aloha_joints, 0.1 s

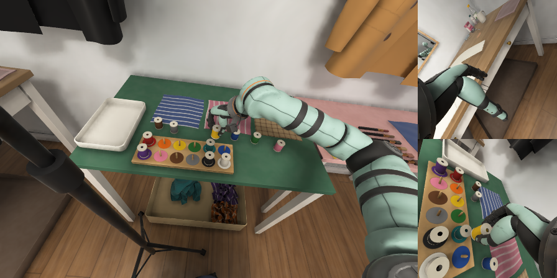R joints 61 67 -33 115 86 -86 58, 573 -212 103, 0 0 -100, 92 38 -1, 22, tips 13 19 105, 18 54 105, 4 54 106. L joints 68 131 -66 123 90 -61 93, 432 528 167, 0 0 -100, -71 -71 0, 81, tips 13 10 103, 18 -89 104, 3 -89 105. Torso joints 111. Base. Head -20 32. Camera 241 -30 485, 59 -29 -75, -32 -94 11
[1.193, 2.293, -1.144, 2.155, 1.579, -1.059, 1.619, 1.00, 0.013, 0.010, 0.103, 0.018, -0.089, 0.104, 0.003, -0.089, 0.105, 1.061, 1.170, -0.572, 2.005, 1.494, -1.497, 1.008, 0.28, 0.013, 0.019, 0.105, 0.018, 0.054, 0.105, 0.004, 0.054, 0.106, 0.111, 0.000, 0.000, 0.000, -0.347, 0.559]

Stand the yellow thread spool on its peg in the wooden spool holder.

[1.194, 2.294, -1.144, 2.155, 1.579, -1.058, 1.617, 1.00, 0.013, 0.010, 0.103, 0.018, -0.089, 0.104, 0.003, -0.089, 0.105, 1.154, 1.065, -0.645, 1.972, 1.452, -1.561, 1.096, 0.09, 0.013, 0.028, 0.103, 0.017, 0.049, 0.104, 0.004, 0.048, 0.104, 0.111, 0.000, 0.000, 0.000, -0.346, 0.560]
